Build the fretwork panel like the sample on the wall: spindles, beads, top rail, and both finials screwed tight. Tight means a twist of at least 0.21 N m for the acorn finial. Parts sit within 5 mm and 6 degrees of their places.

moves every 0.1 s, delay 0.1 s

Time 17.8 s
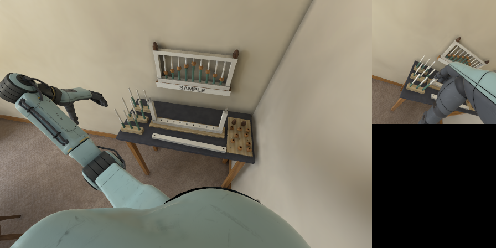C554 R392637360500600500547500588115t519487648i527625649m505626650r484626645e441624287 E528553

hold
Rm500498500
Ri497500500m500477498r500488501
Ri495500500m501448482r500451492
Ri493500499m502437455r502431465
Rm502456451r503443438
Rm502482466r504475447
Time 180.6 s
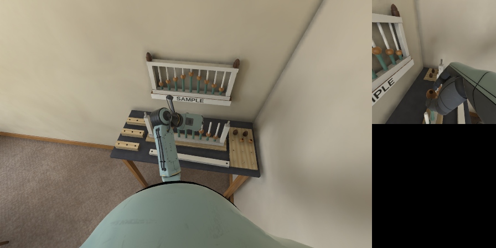C554 R515671375510582557599499484013t520533649i520578650m509553582r487550572e495667270 E491553

R500531500
R500531500
R500524500
R500517499
R500508499
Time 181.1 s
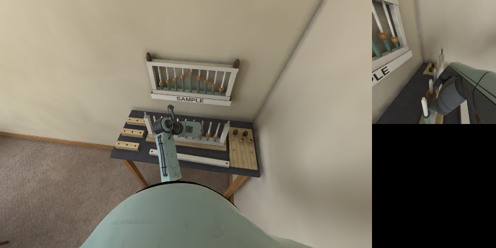C554 R515687375510582557599499484013t520533649i520578650m509553582r487550572e496669264 E491553

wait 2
R500500500
Rt500503499i500497499
Rt500501500i500499500
R500501500t500499500i500501500
hold
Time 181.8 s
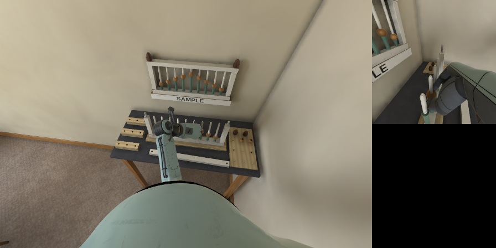C554 R515689375510582557599500484014t520533649i520578650m509553582r487550572e497669263 E491553

Rt500499500i500501500
Rt500499500i500501500
R499500498t500499500i500501500
R497498484i499502500m500500501r500500501
R496497471i500501500m500500503r500499504
R501499471r500499505
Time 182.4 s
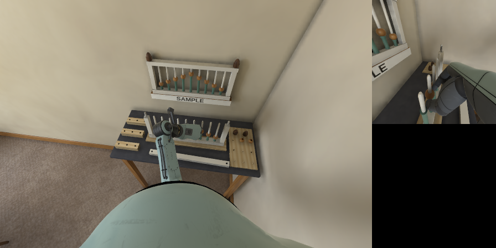C554 R514689372509582557599500484016t520531649i520580650m509553582r487550573e497669260 E491553

R509502480500498500500m499500503r500499505
R526508490500495500500m499500503
R541511495500492500500
R549510494500491500500m500500503r500500501
R551507492500491500500
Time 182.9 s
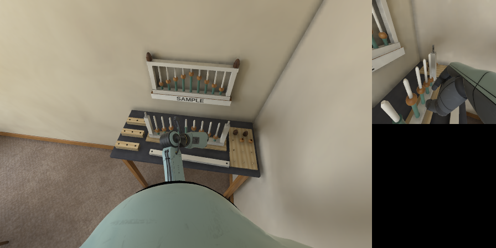C554 R524691362505582557600500491016t520531649i521581650m508552587r487549579e501672247 E491553

R550505492500490500500m500500502
R548505494500490500500
R548507498501490499500
R548510503501490499500
R549513506500489499500
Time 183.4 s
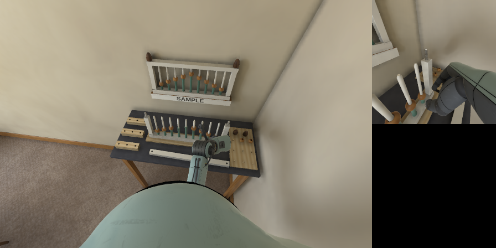C554 R551695360493582557599501511016t520531649i521581650m508552589r487549579e503672240 E491553

R551515509500489499500
R552516512501489500500
R551517514500488500500
R550516515500489499500
R548516515501489499500
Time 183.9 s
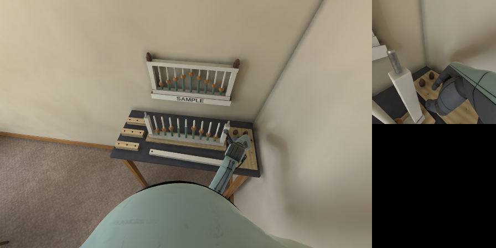C554 R577704365480582554594501533016t520531649i521581650m508552589r487549579e512671251 E491553

R539517512500491499500
R526518508500495499500
R513514504
R504506501
R501501501500500500500
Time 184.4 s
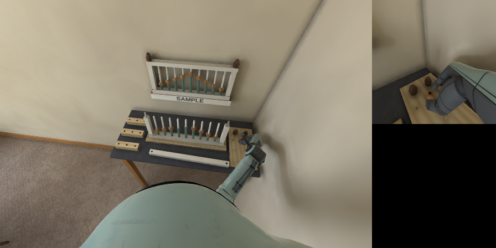C554 R594713371473582551589500546016t520531649i521581650m508552589r487549579e525667261 E491553

hold
hold
R503506506t500497500i499503500
R505513512
R504516511
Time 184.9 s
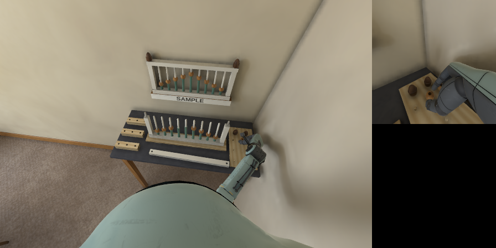C554 R595714372473582551589500546017t520530649i520582650m508552589r487549579e527666263 E491553

R502514506
R501511502
R500506500
R500502500
hold
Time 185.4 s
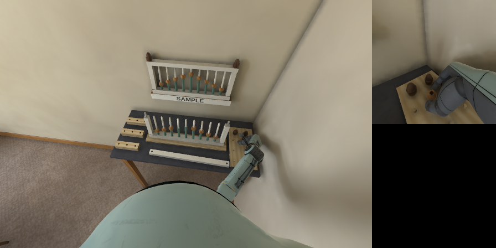C554 R596721375473582551589500546021t520528649i520584650m508552589r487549579e529665266 E491553

hold
hold
R500501499t500504500i501495500
Rt500506500i501494500
Ri501493500
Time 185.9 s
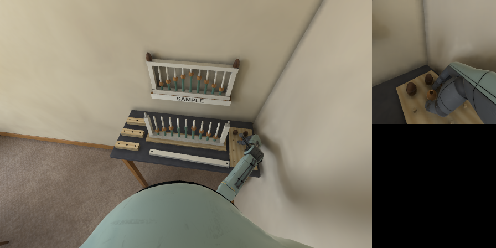C554 R596721375473582551589500546019t520529649i520583650m508552589r487549579e529665266 E491553

Rt499505500i500494500
Rt500502499i500497499
Rt500505498i500494498m500500498r500500498
Ri500496498m500500496r500500496
R500498500t500504499
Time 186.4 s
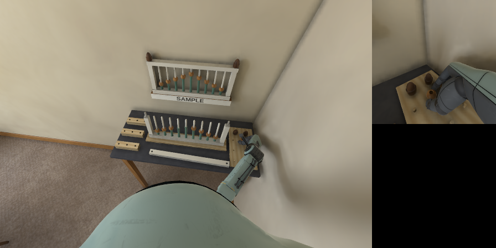C554 R596721375473582551589500546013t520532649i521577650m508552589r487549579e529665266 E491553

R499485500m500500496r500500497
R498472499m500500497r500501498
R493472495500502499500
R486477491500503500500
R477477486500506500500
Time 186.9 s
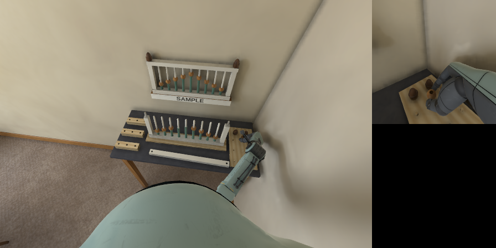C554 R595712374475582551589500545013t520533648i521577650m508553583r487550574e526666264 E491553

R470473481500508500500t500505499m500500499r500500499
R464471479500509501500i501496499
R462470480500509501500i501495499m500500498r500500498
R460471483500510500500
R458472486500510500500
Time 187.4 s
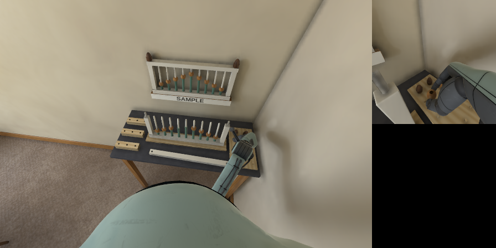C554 R579697364483582555595500531013t519533648i521577650m508553582r487550573e513671252 E491553

R457473489500510501500
R455474492500510501500
R453475496500510500500
R452477501499510500500
R452481506499509501500
